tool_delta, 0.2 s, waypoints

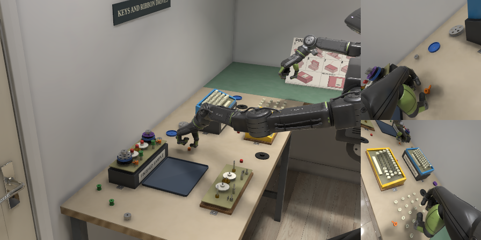R 565 693 2045, -1 100 0, -99 -1 -12, 10, tips 17 29 106, 17 65 108, 6 43 74, -10 40 66, -21 39 59. L 32 848 1588, 0 100 0, 89 0 -46, 11, tips 18 -29 106, 17 -65 108, 7 -43 74, -10 -41 65, -22 -39 59. Base. Camera 1687, 0 41 91, 100 0 0

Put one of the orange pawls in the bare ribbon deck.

R500500500500500500501t500500500i500500500m500500500r500500500l501500500 L505502504500501501503t500502500i500497500m499500500r500500500l500500500 B500500500
